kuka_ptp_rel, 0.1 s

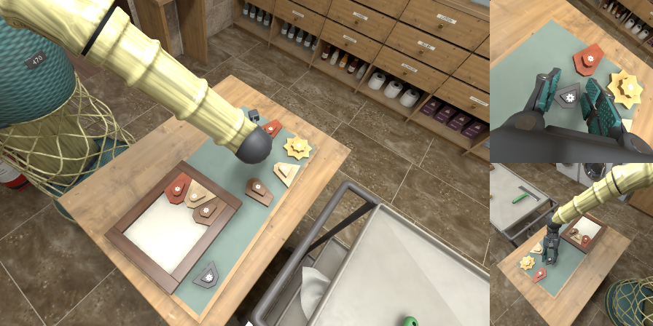R joints 123 -5 12 78 -138 51 -115, 861 77 62, -7 62 -78, 99 11 0, 47. Torso joints 595. Camera 944 -376 676, -13 51 -85, 93 36 7

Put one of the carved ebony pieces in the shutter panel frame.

PTP_REL {A1 -0.14, A2 -0.05, A3 -0.03, A4 0.04, A5 0.13, A6 -0.15, A7 -0.18}
